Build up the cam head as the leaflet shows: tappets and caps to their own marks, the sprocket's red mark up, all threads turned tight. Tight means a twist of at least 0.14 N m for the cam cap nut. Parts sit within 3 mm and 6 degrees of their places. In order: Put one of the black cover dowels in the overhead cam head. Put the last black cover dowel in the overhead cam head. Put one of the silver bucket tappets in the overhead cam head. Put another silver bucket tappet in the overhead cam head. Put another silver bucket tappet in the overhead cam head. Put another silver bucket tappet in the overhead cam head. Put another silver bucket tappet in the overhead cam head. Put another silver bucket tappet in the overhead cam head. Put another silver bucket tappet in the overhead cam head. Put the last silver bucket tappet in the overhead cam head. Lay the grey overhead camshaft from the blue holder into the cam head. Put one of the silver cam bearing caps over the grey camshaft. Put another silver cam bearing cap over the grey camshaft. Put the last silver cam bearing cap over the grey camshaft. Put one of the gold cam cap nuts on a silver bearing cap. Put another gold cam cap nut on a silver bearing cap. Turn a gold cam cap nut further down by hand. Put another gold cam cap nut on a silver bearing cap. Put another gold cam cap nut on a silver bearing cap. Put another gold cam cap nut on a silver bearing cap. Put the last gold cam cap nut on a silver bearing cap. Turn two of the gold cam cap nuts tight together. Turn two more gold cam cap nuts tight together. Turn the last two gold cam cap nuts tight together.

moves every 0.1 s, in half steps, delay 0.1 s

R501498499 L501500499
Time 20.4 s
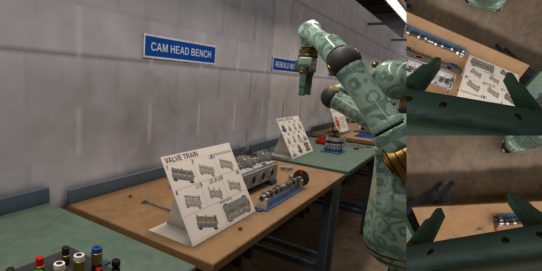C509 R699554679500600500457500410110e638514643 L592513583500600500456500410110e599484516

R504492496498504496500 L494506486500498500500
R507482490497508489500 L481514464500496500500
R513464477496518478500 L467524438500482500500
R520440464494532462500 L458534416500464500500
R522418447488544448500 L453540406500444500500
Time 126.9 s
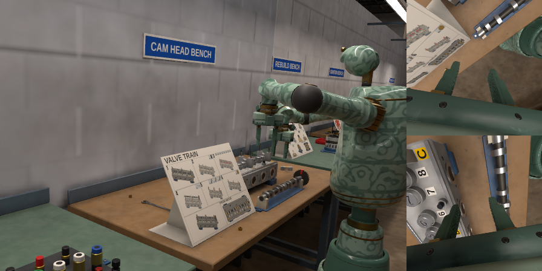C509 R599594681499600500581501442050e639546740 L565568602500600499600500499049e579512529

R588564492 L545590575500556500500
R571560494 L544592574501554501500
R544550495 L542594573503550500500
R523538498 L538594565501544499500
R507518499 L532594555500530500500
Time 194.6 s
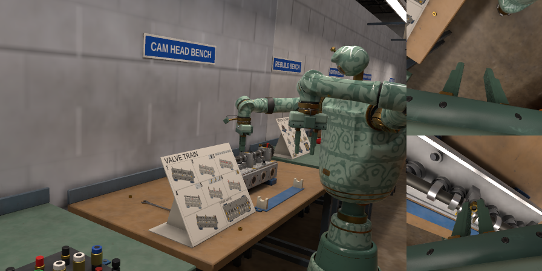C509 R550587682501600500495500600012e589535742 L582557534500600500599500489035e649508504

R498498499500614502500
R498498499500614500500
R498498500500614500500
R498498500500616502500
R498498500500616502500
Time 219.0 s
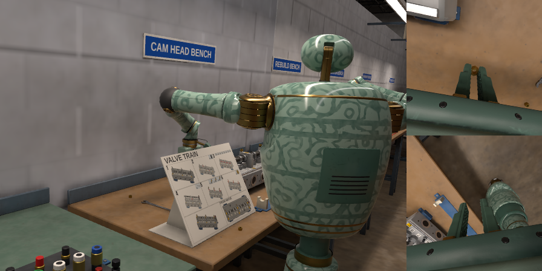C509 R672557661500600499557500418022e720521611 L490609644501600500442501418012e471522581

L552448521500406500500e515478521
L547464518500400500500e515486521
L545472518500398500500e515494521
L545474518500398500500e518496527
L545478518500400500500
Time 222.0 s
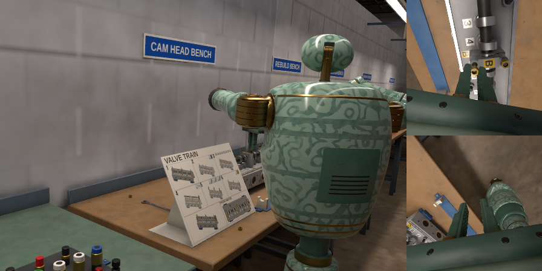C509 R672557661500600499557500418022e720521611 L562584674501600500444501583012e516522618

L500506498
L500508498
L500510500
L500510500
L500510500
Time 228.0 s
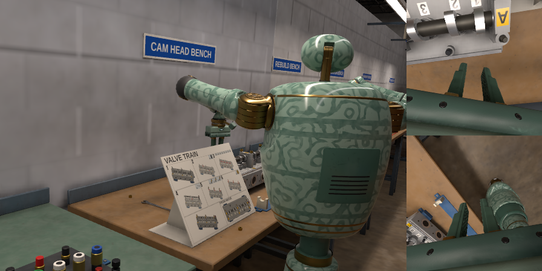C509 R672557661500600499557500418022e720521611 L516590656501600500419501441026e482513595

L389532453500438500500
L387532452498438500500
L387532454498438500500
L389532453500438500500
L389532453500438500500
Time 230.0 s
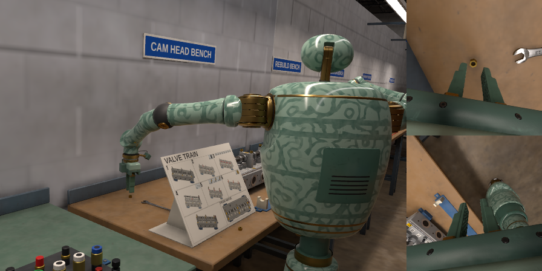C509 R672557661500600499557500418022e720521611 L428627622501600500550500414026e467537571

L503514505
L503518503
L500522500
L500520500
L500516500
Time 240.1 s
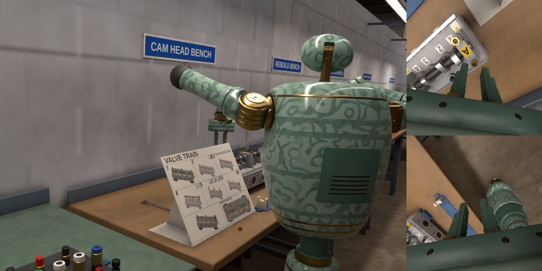C509 R672557661500600499557500418022e721521611 L522580641501600500400501492022e479502587

B506480521
B508473529
B510467537
B512461544
B514455550
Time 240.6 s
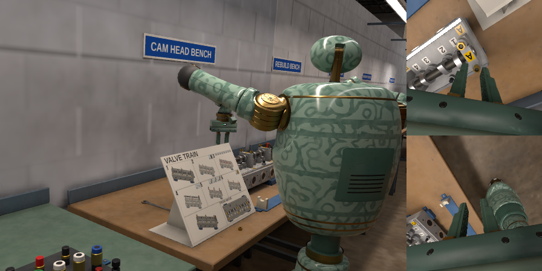C509 R671557675500600499566500425022e725521628 L524580639501600500402501482022e486502581

B516450556
B518446561
B520441565
B521439568
B522436572
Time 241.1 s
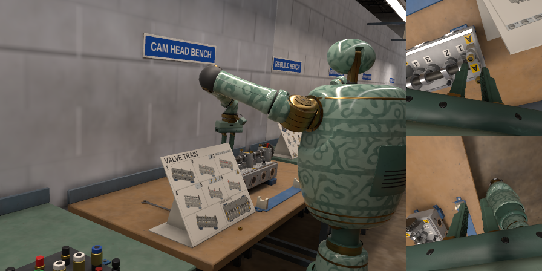C509 R665557703500600499581500442022e728521668 L530580634501600500409501460022e506502570

B522435574
B523433575
B523434574
B523434574
B522435572
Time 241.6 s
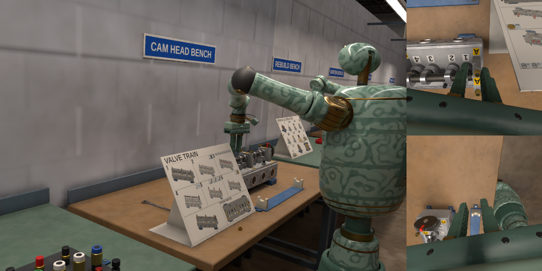C509 R649557735500600499594500467022e719521719 L539580631501600500424501435022e533502562

B520439568
B519442565
B519445562
B517449557
B515454551
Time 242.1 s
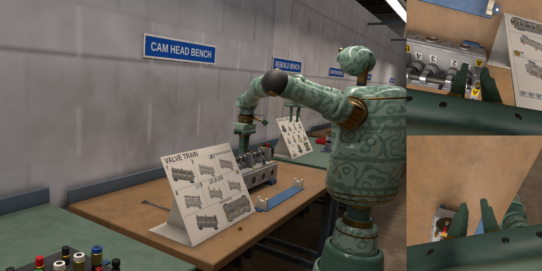C509 R627557759500600499600500492022e698521762 L547580631501600500443501418022e560502563

B513460545
B510466538
B508473530
B506480522
B504487515
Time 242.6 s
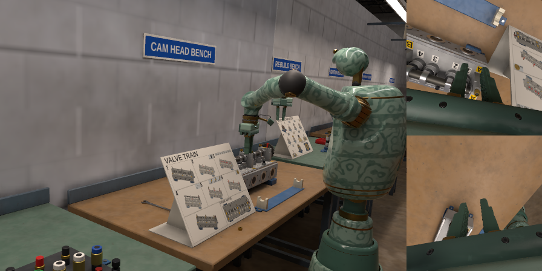C509 R612557770501600499600500507022e680521785 L552580631501600500455501411022e576502566

B502494507
hold
hold
hold
hold
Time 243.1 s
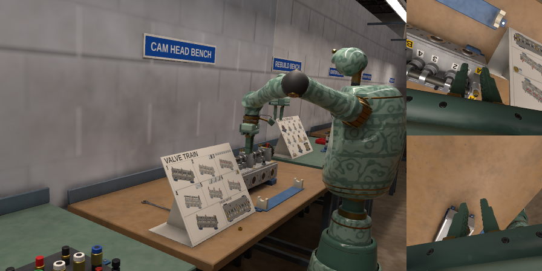C509 R609557771500600500600500509022e677521789 L552580631501600500457501410022e579502567

hold
hold
L499488487
L497480473500494500500
L495498447500476500500
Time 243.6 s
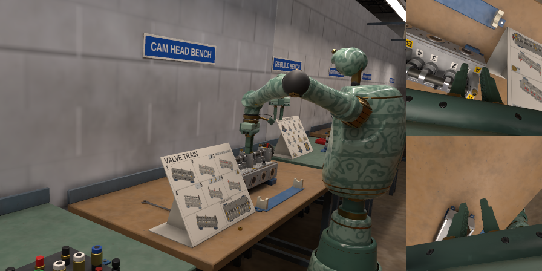C509 R609557771500600500600500509022e677521789 L552578629500600500458501409022e579502566

L491524425500454500503e524536437
L488536422500430500500e524544440
L489536429500412500500e524552446
L492532437499406499500
L493528439497406500503
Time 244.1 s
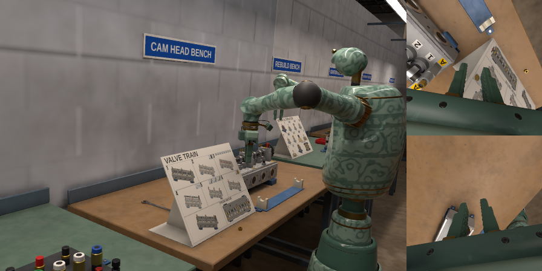C509 R609557771500600500600500509022e677521789 L549585611501600501517501401025e585511552

L493528442499406501500
L491530443500406500500
L491528443500406500500
L493528442499408501500
L493530442499406501500
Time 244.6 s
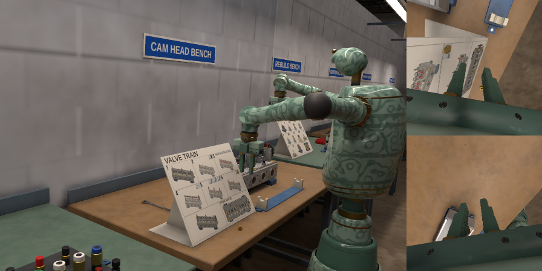C509 R609557771500600500600500509022e677521789 L546593595501600501588500453028e592519542

L493528444499406501500
L493528444500406500500
L493528442500406500500
L493528442499406501500
L493530442499406501500
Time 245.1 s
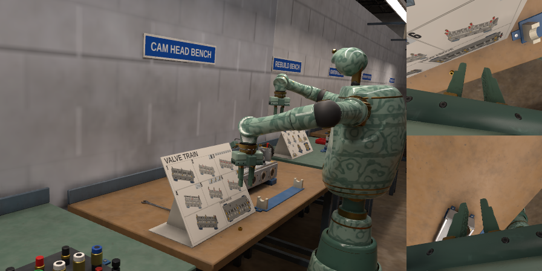C509 R609557771500600500600500509022e677521789 L544602579501600500591499541028e598524537

L493530444500406500500e509504492
L493532444500406500500
L491536440499406501500
L492544434497410500500
L492554437500430500500
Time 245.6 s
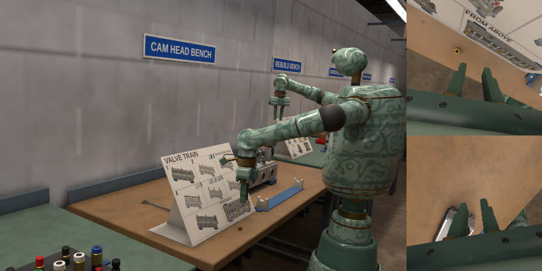C509 R609557771500600500600500509022e677521789 L541611562501600500524500597028e601527534

L491562446499452501500
L494558467499476501500
L499546487
L500524497
hold
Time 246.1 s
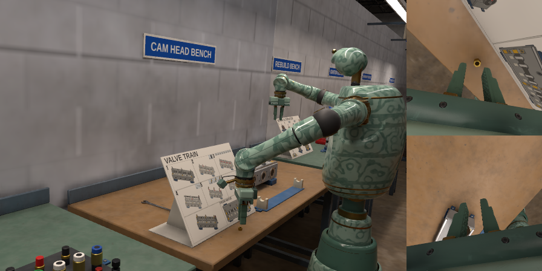C509 R609557771500600500600500509022e677521789 L540626553501600500493500600028e598531537

hold
hold
hold
L498508504500504500500
L495516507500508500500
L495520507
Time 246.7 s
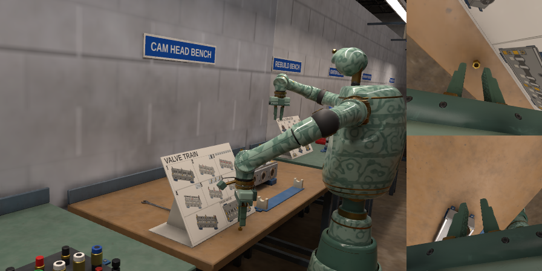C509 R609557771500600500600500509022e677521789 L539628553501600500495500600028e597532537

L500520503
L501518499
L500516500
L499510501
L500502500
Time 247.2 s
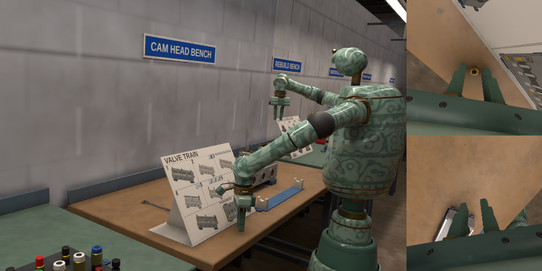C509 R609557771500600500600500509022e677521789 L539633554501600500497500600028e595534540

hold
L501498499500500500472
hold
hold
hold
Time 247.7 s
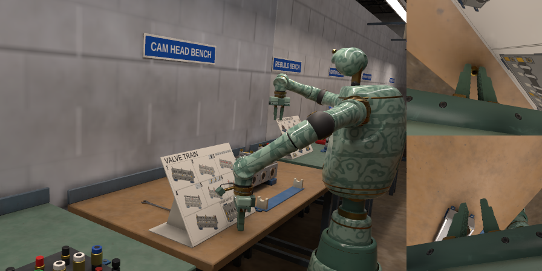C509 R609557771500600500600500509022e677521789 L539633554501600500497500600012e595534540

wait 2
L504478510
L509454524
L519446556500496500500
L527448586500492500500
L531450602500488500500e496480501
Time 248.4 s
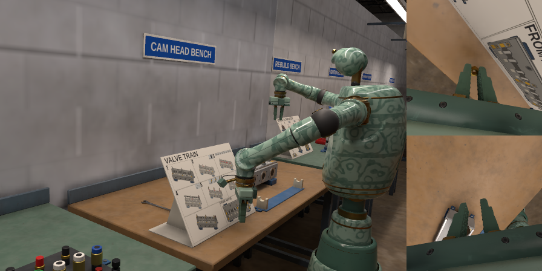C509 R609557771500600500600500509022e677521789 L541625560500600500496500600012e598531537

L532452606501482499500
L533452608501476499500
L535452606499472499500
L535452609499470499500
L535452609501470499500
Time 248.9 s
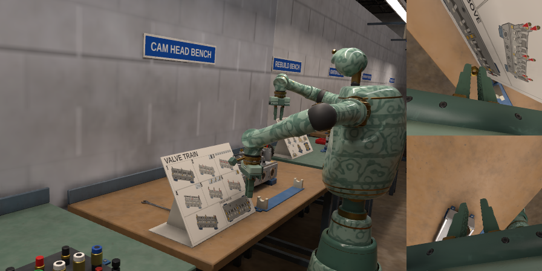C509 R609557771501600500600500509022e677521789 L550612589500600500477500597012e594527539

L533454608501470499500
L533456608501468499500e452480554
L534458612501468499500
L534460612500468500500
L534464612500468500500
